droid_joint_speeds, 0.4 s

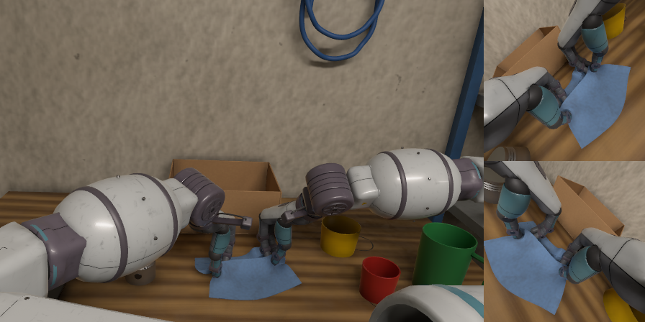R joints 128 12 -94 106 -123 72 -107, 668 236 909, 1 0 -100, 89 46 1, 0, tips 22 51 152, 30 71 154, 6 69 153. L joints -30 97 61 124 74 -52 29, 641 366 904, 0 -1 -100, -95 31 0, 24, tips 22 -37 153, 30 -80 154, 6 -81 154. Torso joints 329. Camera -117 417 1447, 93 -11 -35, -9 -99 7

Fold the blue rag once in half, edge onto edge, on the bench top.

[0.00, 0.00, 0.00, 0.00, 0.00, 0.00, 0.00, 1.00, 0.000, 0.000, 0.000, 0.000, 0.000, 0.000, 0.000, 0.000, 0.000, 0.00, 0.00, 0.00, 0.00, 0.00, 0.00, 0.00, 0.86, 0.000, -0.014, -0.001, 0.000, 0.011, -0.001, 0.001, 0.011, -0.001, 0.000]
